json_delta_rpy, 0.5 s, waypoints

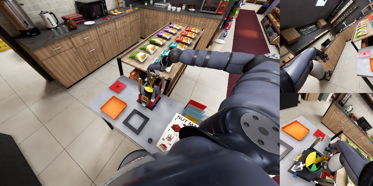R 517 -332 281, 0 -1 -100, 87 49 -1, 28, tips 15 25 124, 24 68 125, 7 68 125, -10 40 66, -22 39 60. L 459 370 474, 52 -25 -82, -74 35 -57, 35, tips 15 -22 124, 24 -71 125, 7 -71 125, -10 -40 66, -22 -39 59. Base. Head -27 52. Camera 117 -34 737, 55 -28 -79, -45 -89 0

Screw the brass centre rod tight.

{"right": {"position": {"x": 1.7, "y": 0.6, "z": 0.5}, "rotation": {"roll": 0.2, "pitch": -0.2, "yaw": 46.4}, "thumb": {"thumb_x": 0.2, "thumb_y": 0.0, "thumb_z": 0.0}, "index": {"index_x": 0.0, "index_y": 0.3, "index_z": 0.1}, "middle": {"middle_x": 0.0, "middle_y": 0.1, "middle_z": 0.0}, "ring": {"ring_x": -0.1, "ring_y": -0.3, "ring_z": -0.6}, "little": {"little_x": 0.2, "little_y": 0.0, "little_z": 0.1}}, "left": {"position": {"x": 0.3, "y": 0.1, "z": -0.1}, "thumb": {"thumb_x": 0.1, "thumb_y": 0.0, "thumb_z": 0.0}, "index": {"index_x": -0.1, "index_y": 0.8, "index_z": 0.0}, "middle": {"middle_x": -0.1, "middle_y": 0.1, "middle_z": 0.0}, "little": {"little_x": 0.7, "little_y": 0.0, "little_z": -0.5}}}
